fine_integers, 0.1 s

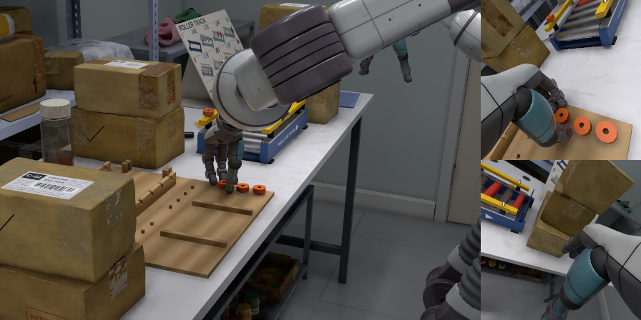R 304 -562 167, 0 0 -100, 94 -34 0, 119, tips 21 -14 152, 30 130 154, 6 130 155. L 591 109 29, 0 0 -100, -70 71 0, 36, tips 21 -30 153, 34 -86 155, 9 -87 154. Base. Camera 146 1513 617, 26 -90 -34, -96 -29 3
30417,-56232,16715,25700,18019,-21,11900,2131,-1361,15190,2993,12961,15359,576,13028,15451,59072,10864,2930,-11917,29066,79,3638,2101,-2954,15335,3373,-8608,15452,891,-8657,15430,0,0,0

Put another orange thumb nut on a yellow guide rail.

30417,-56232,16708,25700,18019,-21,11900,2124,-1353,15192,2996,12954,15362,572,13022,15453,59059,10866,2840,-11913,29058,70,3241,2181,-3360,15333,3373,-8312,15453,891,-8357,15430,5,12,1
